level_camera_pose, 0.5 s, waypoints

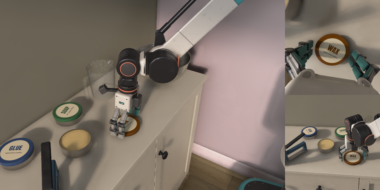R -61 603 674, -8 100 3, 38 0 93, 120. Camera 1413, 0 58 82, 100 0 0
R485651418492600503538500593120

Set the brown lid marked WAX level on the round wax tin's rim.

R485651418492600503538500593081
